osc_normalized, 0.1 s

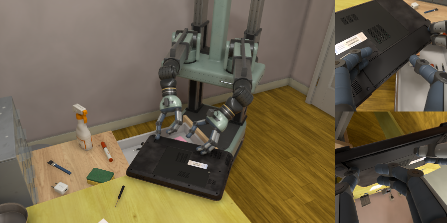R 834 135 308, 58 41 -70, -23 91 34, 34, tips 0 -68 148, 12 -17 132, -12 -17 132. L 829 226 296, 61 -49 -63, -56 -82 9, 70, tips 0 42 145, 12 -41 147, -12 -50 147. Camera 1651 531 1000, -74 -38 -55, -46 89 1

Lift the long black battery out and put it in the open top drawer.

[-0.003, 0.005, 0.003, 0.000, 0.000, 0.000, 0.77, 0.000, 0.010, 0.000, 0.000, 0.007, 0.014, 0.000, 0.009, 0.014, -0.001, 0.006, 0.000, 0.000, 0.000, 0.000, 0.12, 0.000, 0.000, 0.000, 0.000, 0.000, 0.000, 0.000, 0.009, -0.006]
